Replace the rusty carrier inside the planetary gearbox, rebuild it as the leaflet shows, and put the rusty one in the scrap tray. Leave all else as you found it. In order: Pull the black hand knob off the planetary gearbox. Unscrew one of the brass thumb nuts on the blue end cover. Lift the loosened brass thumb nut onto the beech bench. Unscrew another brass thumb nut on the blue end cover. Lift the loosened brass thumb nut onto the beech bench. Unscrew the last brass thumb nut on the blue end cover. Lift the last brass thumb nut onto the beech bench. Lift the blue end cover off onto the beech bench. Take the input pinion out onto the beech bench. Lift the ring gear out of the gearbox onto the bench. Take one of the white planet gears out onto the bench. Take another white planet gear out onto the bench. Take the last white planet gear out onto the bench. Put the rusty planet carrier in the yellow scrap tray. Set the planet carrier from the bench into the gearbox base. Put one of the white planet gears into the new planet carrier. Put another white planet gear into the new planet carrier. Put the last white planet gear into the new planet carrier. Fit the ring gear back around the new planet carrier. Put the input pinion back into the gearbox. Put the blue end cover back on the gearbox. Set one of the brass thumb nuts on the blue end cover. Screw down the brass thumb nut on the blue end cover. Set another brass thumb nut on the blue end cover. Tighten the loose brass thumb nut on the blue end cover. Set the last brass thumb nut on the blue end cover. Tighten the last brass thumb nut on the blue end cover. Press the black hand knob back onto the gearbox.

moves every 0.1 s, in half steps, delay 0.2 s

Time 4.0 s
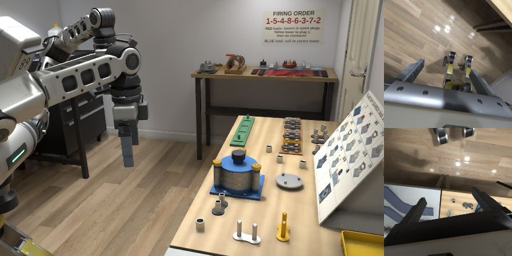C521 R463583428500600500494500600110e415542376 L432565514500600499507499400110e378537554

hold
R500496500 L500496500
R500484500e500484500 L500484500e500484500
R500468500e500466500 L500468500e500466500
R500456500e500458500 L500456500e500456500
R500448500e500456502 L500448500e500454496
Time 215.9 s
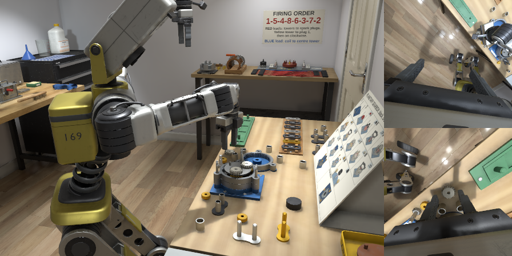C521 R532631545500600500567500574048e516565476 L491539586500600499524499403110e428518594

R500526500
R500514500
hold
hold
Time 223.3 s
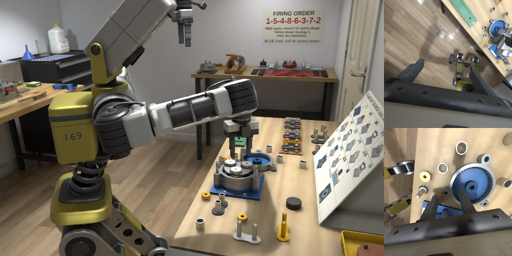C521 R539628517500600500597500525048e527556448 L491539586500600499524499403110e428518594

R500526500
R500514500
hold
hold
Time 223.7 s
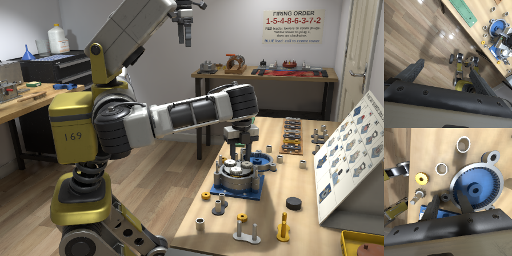C521 R539635517500600500597500523043e527560448 L491539586500600499524499403110e428518594

R500500500500500500460
R500500500500500500460
R500500500500500500465
hold
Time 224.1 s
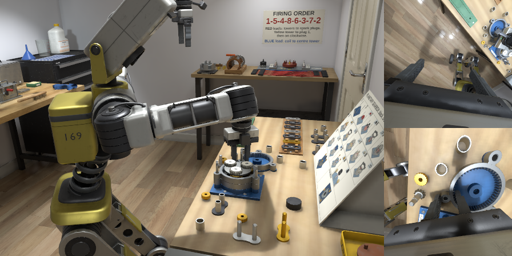C521 R539635517500600500597500523032e527560448 L491539586500600499524499403110e428518594

R500498500
R500490500
R500478500
R502458500
R502442500
R496424494
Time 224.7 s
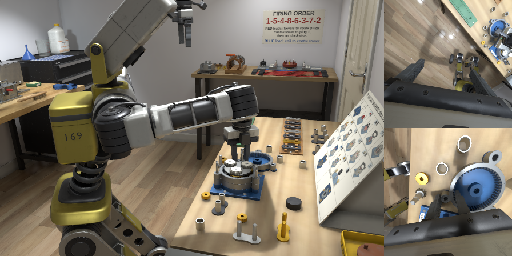C521 R539634517499600500597501523033e527560448 L492539586500600499524499403110e428518594

R491414485
R484414471e491444465
R477422458
R467436442
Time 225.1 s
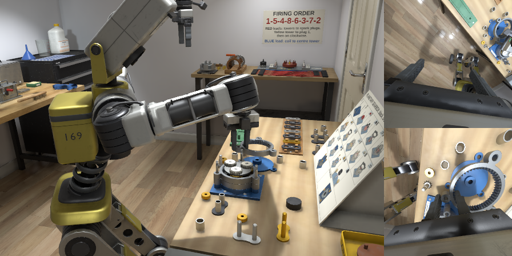C521 R538619515499600500597501523033e526552445 L492539586500600499524499403110e428518594

R460452427
R453468417
R451480414
R453492417
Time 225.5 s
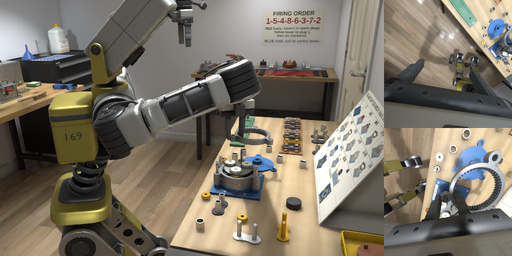C521 R531605503499600500597501523033e524542431 L492539586500600499524499403110e428518594

R458502427
R467514442
R477522460e489504463
R486524479e495504482
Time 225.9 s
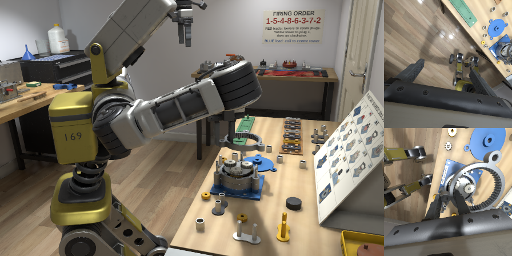C521 R521603485499600500597501523033e521541413 L492539586500600499524499403110e428518594

R495520492e500504494
R500512498
hold
hold
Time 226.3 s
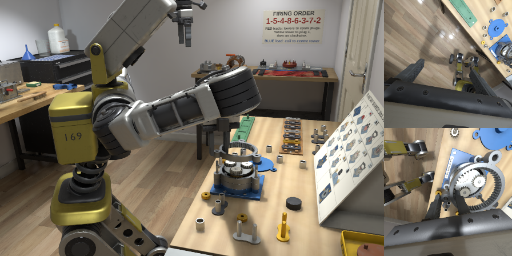C521 R517609479499600500597501523033e520542408 L492539586500600499524499403110e428518594

hold
R500502500501500492500
R500510500501500490500
R498510500
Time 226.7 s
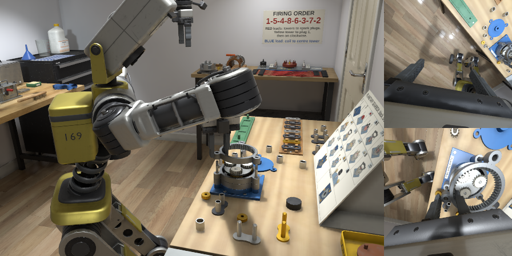C521 R517609479499600500597501523033e520543408 L492539586500600499524499403110e428518594

R500508502
R500510502
R500516500
R500518500
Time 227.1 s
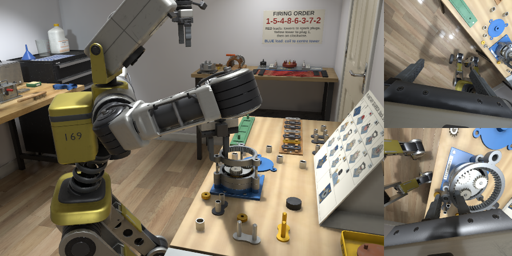C521 R517612479502600500597498523033e520543408 L492539586500600499524499403110e428518594

R500518500
R500514500
R498510500
R498510500500500498500
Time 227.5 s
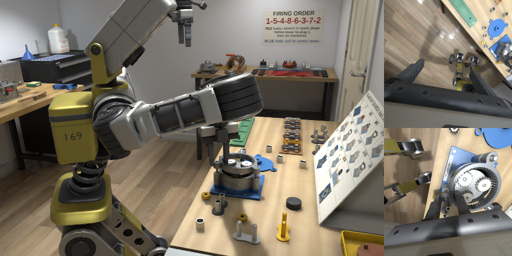C521 R517617479503600500597497523033e521545409 L492539586500600499524499403110e428518594

R498514500
hold
hold
R498506500
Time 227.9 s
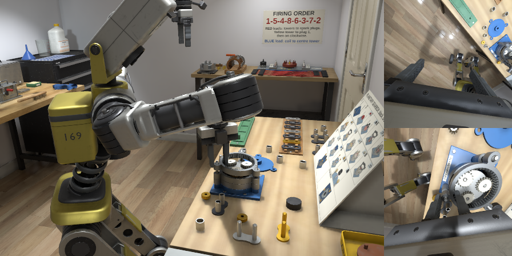C521 R517617479504600501597496523033e522545409 L491539586500600499524499403110e428518594

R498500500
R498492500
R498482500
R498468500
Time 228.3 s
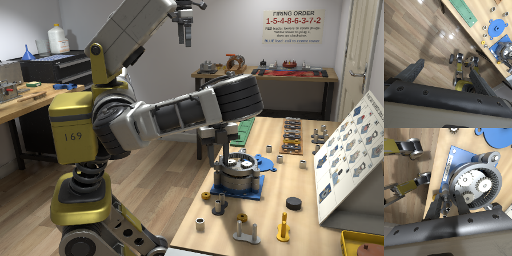C521 R517617479503600500597497523033e522545409 L492539586500600499524499403110e428518594

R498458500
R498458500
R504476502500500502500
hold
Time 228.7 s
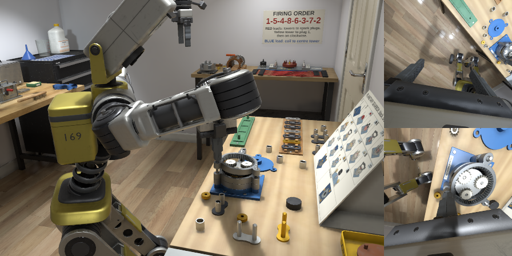C521 R517611479504600501597496523000e521543408 L491539586500600499524499403110e428518594

hold
R500500500500500500540
R500500500500500500540
R500500500500500500528
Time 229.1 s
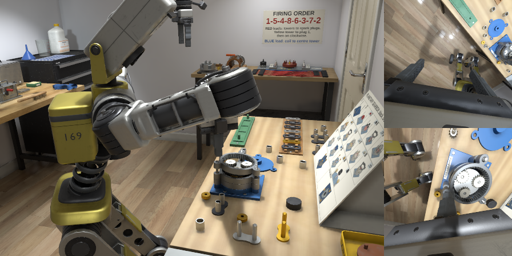C521 R517609479503600501597497523000e520542408 L491539586500600499524499403110e428518594

hold
hold
R500508500500500504500
R502518498501500512500
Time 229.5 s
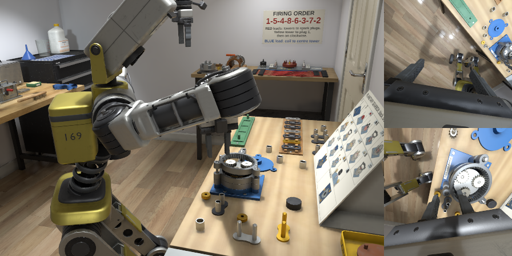C521 R517609479503600501597497523043e520542408 L491539586500600499524499403110e428518594

R502526498501500514500
R500530500501500510500
R500526500500500506500
R500520500
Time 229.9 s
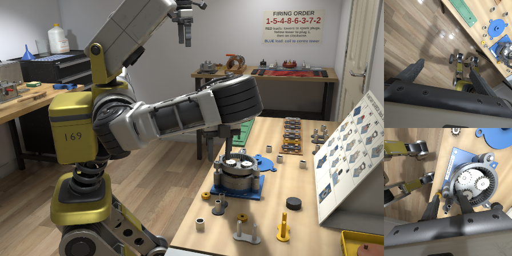C521 R517613479495600501597504523043e521546407 L492539586500600499524499403110e428518594

R500512500
hold
hold
R500500500500500500460
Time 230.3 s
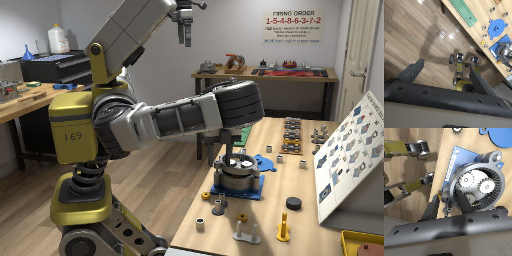C521 R517617479494600501597506523043e522548407 L491539586500600499524499403110e428518594

R500500500500500500460
R500500500500500500490
R500500500500500500490
R500500500500500500490
R500500500500500498500
R498500500499500492500
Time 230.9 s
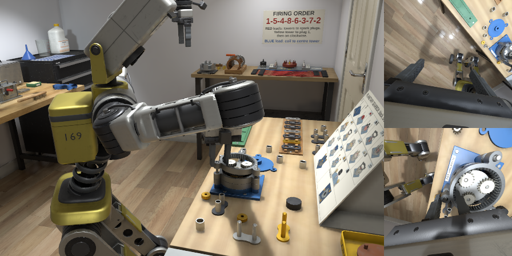C521 R517617479494600501597506523033e522548407 L491539586500600499524499403110e428518594

R498498502499500488500
R498496502499500488500
R498496502499500490500
R498500502
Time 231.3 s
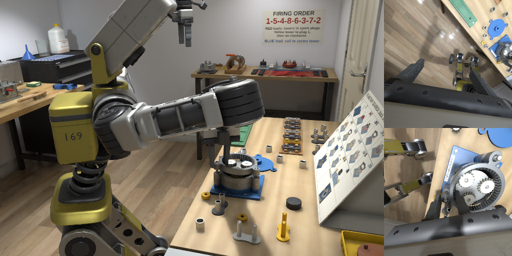C521 R517618479498600500597501523033e522548408 L492539586500600499524499403110e428518594

R498502502
R498502500
hold
hold
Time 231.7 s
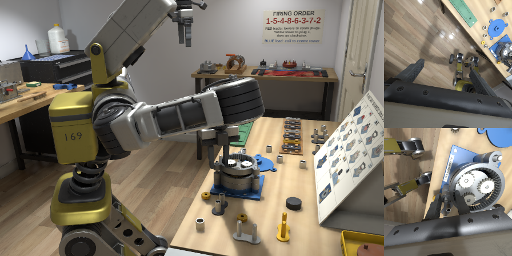C521 R517619479501600500597499523033e522547409 L492539586500600499524499403110e428518594

R498502502
R498506502
R498508500
R498508500502500500500
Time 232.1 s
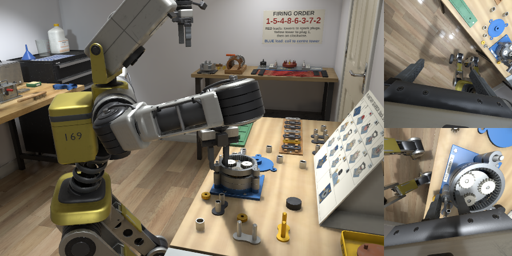C521 R517620479501600500597499523033e523548409 L492539586500600499524499403110e428518594

R498506500
R500504500
R500502500
hold
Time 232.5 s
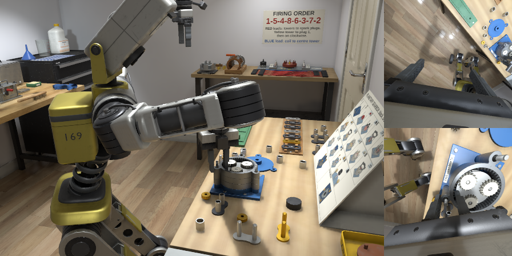C521 R517622479501600500597499523033e523549409 L492539586500600499524499403110e428518594

hold
R498502500500500500510
hold
R500502500
hold
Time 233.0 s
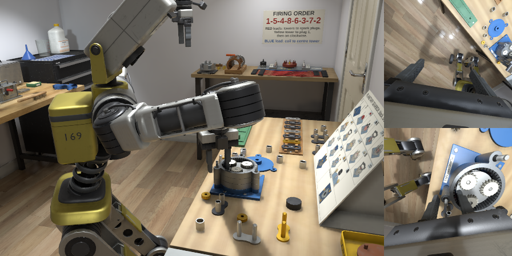C521 R517622479501600500597499523043e523549409 L491539586500600499524499403110e428518594

R500492500
R500476500
R500460506
R503452516e493470511
R504454532
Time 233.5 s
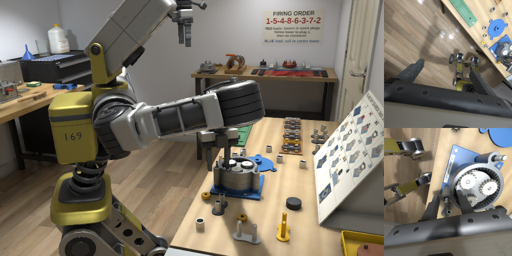C521 R517620479501600500597499523043e523548409 L491539586500600499524499403110e428518594

R506464548
R507480564
R510498579
R511512591500500502500
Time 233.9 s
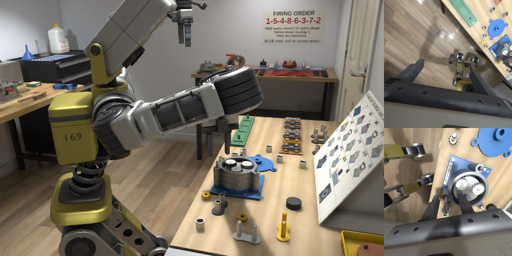C521 R518610486501600500597499523043e522543415 L491539586500600499524499403110e428518594

R512524597
R511532587
R508540572
R506544550e500520552
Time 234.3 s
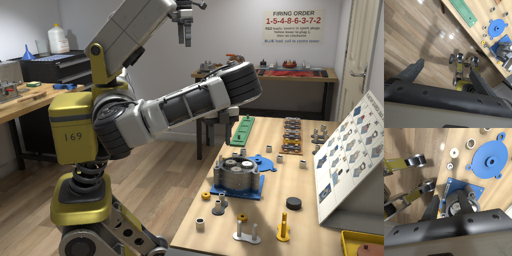C521 R520612505500600500597500523043e525545434 L491539586500600500524500403110e428518594

R504542526
R503530510
hold
R500502500500500500500
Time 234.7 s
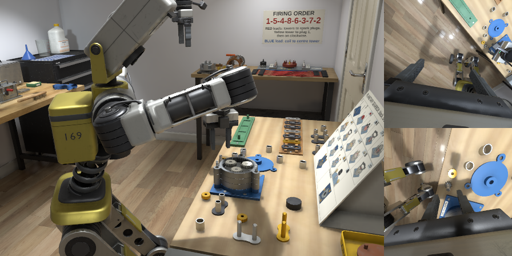C521 R521620516500600500597500523043e526549446 L491539586500600499524499403110e428518594

hold
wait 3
R502500500
hold
hold
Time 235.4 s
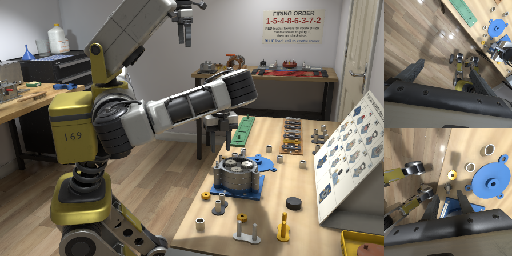C521 R522622517500600500597500523043e526550447 L491539586500600499524499403110e428518594

hold
R500514500500500500489
R500528500
R498538500
R498542502
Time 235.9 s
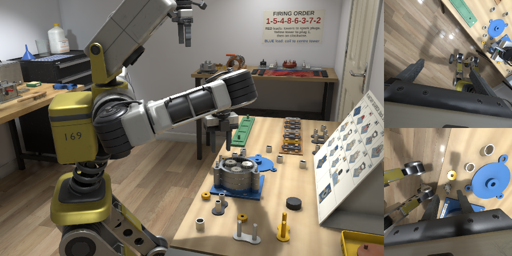C521 R522624517500600500597500523032e526551447 L491539586500600499524499403110e428518594

R500534500
R500524500
R500512500
hold
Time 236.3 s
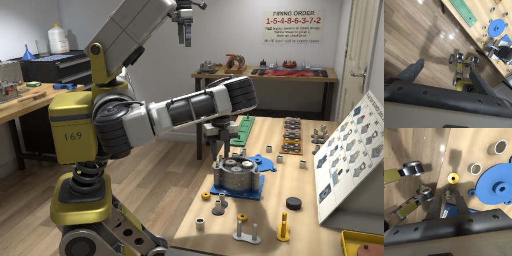C521 R522631517500600500597500523032e527555448 L491539586500600499524499403110e428518594

hold
R500500500500500500494
hold
R500500500500500500494
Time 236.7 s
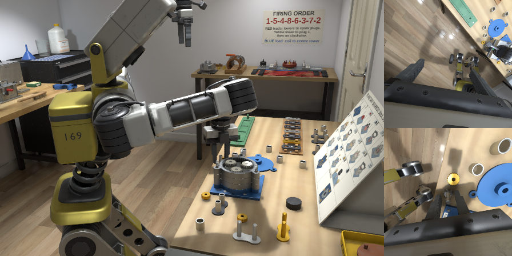C521 R522633517500600500597500523032e527556449 L491539586500600499524499403110e428518594

hold
R500500500500500500494
hold
R500500500500500500495
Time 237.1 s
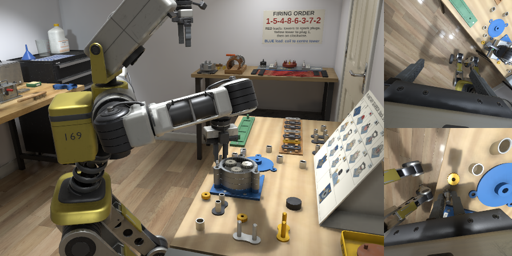C521 R522633517500600500597500523020e527556449 L491539586500600499524499403110e428518594

hold
R500498500500500500497
R500490500
R500478500500500500497
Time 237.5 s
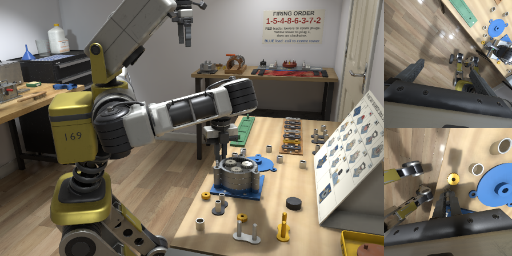C521 R522633517500600500597500523011e527556449 L491539586500600499524499403110e428518594

R502462496500500500497
R503448490500500500497
R506440477500500500497
R513436463500502500497
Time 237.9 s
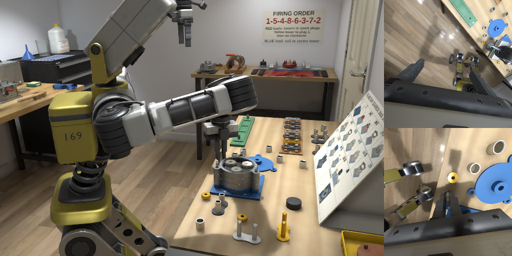C521 R522629517500600500597500523011e526554447 L491539586500600499524499403110e428518594

R518436444500502500497
R523442430500502500497
R526452420500502502497e490474419
R526460416498500502497
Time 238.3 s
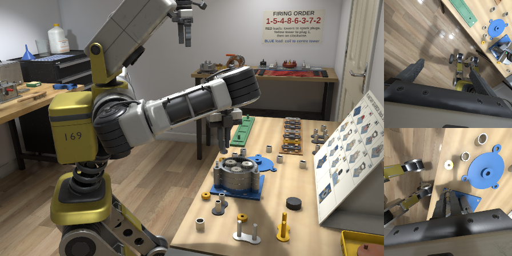C521 R524615509500600500597500522011e526547437 L491539586500600499524499403110e428518594

R524474424498500500497
R521490436500502500497
R516508451500502500497
R509522467498502500504
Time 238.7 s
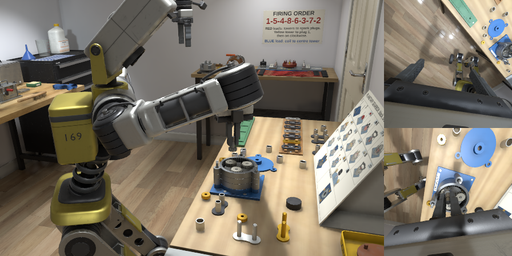C521 R530606491500600500598500522011e523543419 L491539586500600499524499403110e428518594

R505528484
R504524494
R500514498
hold
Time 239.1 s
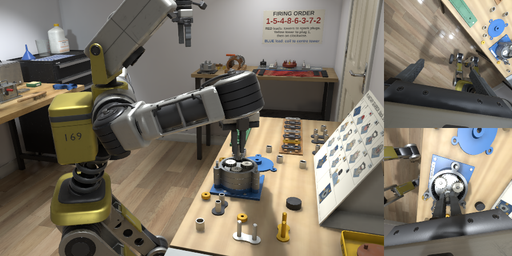C521 R532610483500600500598500520011e523546412 L491539586500600499524499403110e428518594

hold
hold
R500506502
R500512502502500498500
R500514500
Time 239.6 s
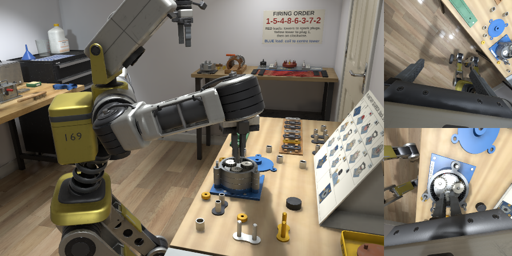C521 R532612483500600500598500520011e523546412 L491539586500600499524499403110e428518594

R500510500
R500508500
R500508500
hold
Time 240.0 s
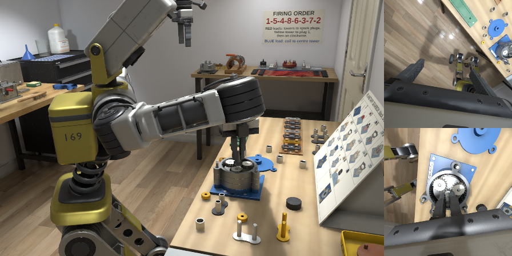C521 R532614483501600501598499520011e523548412 L491539586500600499524499403110e428518594

R500508500
hold
hold
R502506500500494502500
R502504502500488502500
